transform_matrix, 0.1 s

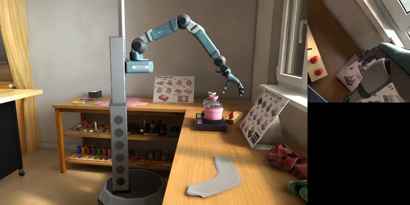R 670 -208 973, -11 -7 -99, 97 -20 -9, 96, tips 15 -16 121, 21 96 125, 4 95 125. Base. Camera -48 -1738 1224, 12 98 -19, 99 -12 -1
matrix: 0.195 0.975 -0.110 0.670 0.977 -0.203 -0.070 -0.208 -0.090 -0.093 -0.992 0.973; gripper: 0.096; thumb: 0.015 -0.016 0.121; index: 0.021 0.096 0.125; middle: 0.004 0.095 0.125
base: 0.000 0.000 0.000

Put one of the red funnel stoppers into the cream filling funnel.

matrix: 0.197 0.972 -0.129 0.700 0.979 -0.203 -0.029 -0.176 -0.054 -0.120 -0.991 0.942; gripper: 0.076; thumb: 0.015 -0.005 0.125; index: 0.021 0.084 0.125; middle: 0.004 0.083 0.125
